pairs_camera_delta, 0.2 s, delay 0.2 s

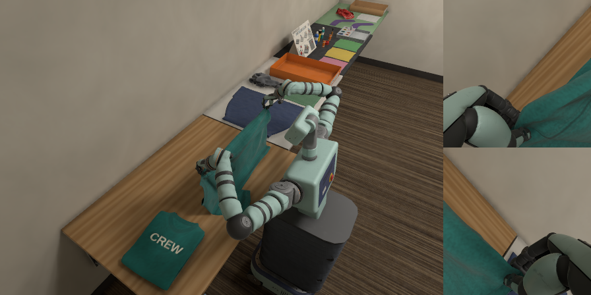R 271 -236 1707, -4 71 70, -83 -42 37, 0, tips 15 38 102, 19 49 105, 7 47 105. L -82 121 1323, -4 71 70, 83 42 -38, 0, tips 14 -36 102, 17 -49 105, 5 -47 104. Base. Camera 1302, 0 -73 -68

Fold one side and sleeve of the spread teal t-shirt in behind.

R: position x=-40 y=+16 z=+52 rotation rx=-1.0 ry=+0.9 rz=-1.1 thumb thumb_x=+4 thumb_y=+30 thumb_z=-21 index index_x=-3 index_y=-27 index_z=-15 middle middle_x=-2 middle_y=-12 middle_z=-7 | L: position x=-41 y=+16 z=+52 rotation rx=-1.0 ry=+1.0 rz=-1.0 thumb thumb_x=+4 thumb_y=-32 thumb_z=-21 index index_x=-1 index_y=+27 index_z=-15 middle middle_x=-1 middle_y=+11 middle_z=-6 | base forward=+0 left=+0 turn_left=+0.0
